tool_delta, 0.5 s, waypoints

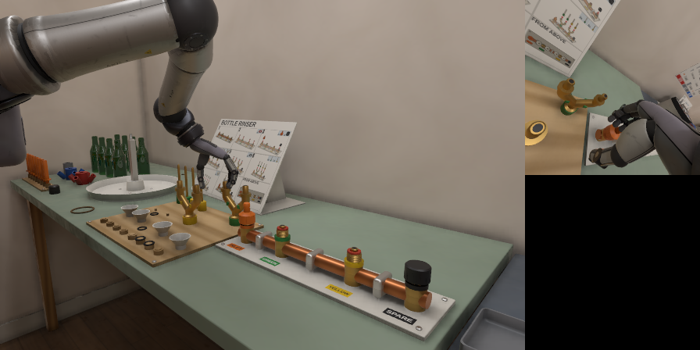R -114 189 821, -1 100 -1, 99 1 14, 49, tips 13 7 105, 17 69 105, 4 69 105, -11 70 102. Base. Camera 318, 0 20 98, 100 1 0

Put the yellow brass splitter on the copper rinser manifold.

R557460490500500456499t500502499i500501500m499500500r500500500 B500500500
